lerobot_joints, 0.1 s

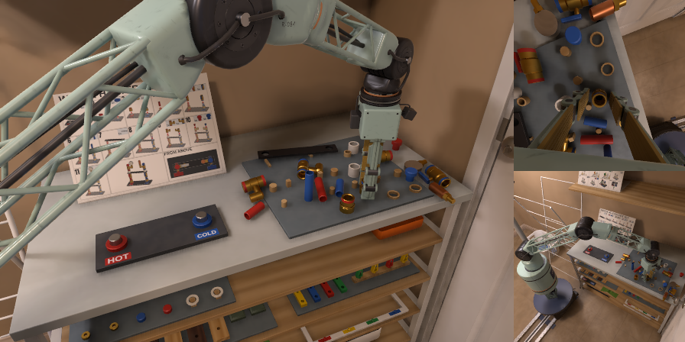R joints 24 61 54 0 65 -129, 976 -425 37, 0 0 -100, -97 -26 0, 53. Torso joints 11. Base. Camera 137 -496 623, 75 35 -55, 40 -92 -4
{"j1.pos": 24.1, "j2.pos": 61.2, "j3.pos": 53.8, "j4.pos": -0.1, "j5.pos": 64.8, "j6.pos": -129.1, "grip.pos": 30, "t1.pos": 11.2, "forward.pos": 0.0, "left.pos": 0.0, "turn_left.pos": 0.0}

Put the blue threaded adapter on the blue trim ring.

{"j1.pos": 24.1, "j2.pos": 61.2, "j3.pos": 53.8, "j4.pos": -0.1, "j5.pos": 64.8, "j6.pos": -129.1, "grip.pos": 15, "t1.pos": 11.2, "forward.pos": 0.1, "left.pos": 0.1, "turn_left.pos": 0.0}
